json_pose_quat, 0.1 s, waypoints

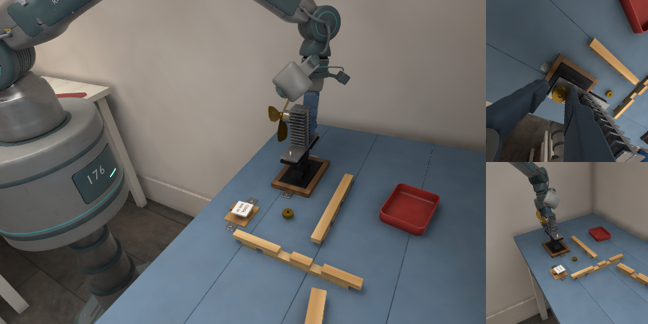R 666 206 919, -7 -23 -97, 0 -97 23, 33. Base. Camera 733 -509 1340, -28 77 -58, 96 25 -12
{"arm": {"position": [0.666, 0.206, 0.919], "rotation": [0.117, 0.993, -0.003, -0.035], "gripper": 0.033}, "base": [0.000, 0.000, 0.000]}

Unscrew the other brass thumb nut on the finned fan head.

{"arm": {"rotation": [0.116, 0.992, -0.013, -0.036]}, "base": [0.001, 0.000, 0.000]}
